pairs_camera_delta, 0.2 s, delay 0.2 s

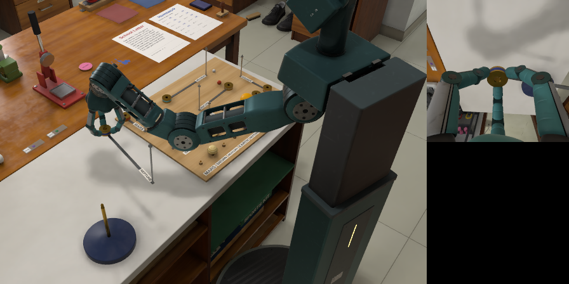R -325 -41 1436, -9 73 67, 38 65 -66, 30, tips 0 -24 151, 20 11 151, -20 12 151. Base. Camera 1167, 2 -73 -69

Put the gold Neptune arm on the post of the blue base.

position x=-2 y=+68 z=-76 rotation rx=+0.2 ry=-10.8 rz=-10.7 grip=-15 thumb thumb_x=+0 thumb_y=+14 thumb_z=-6 index index_x=-17 index_y=-10 index_z=-9 middle middle_x=+16 middle_y=-9 middle_z=-8 | base forward=+0 left=+0 turn_left=+0.0
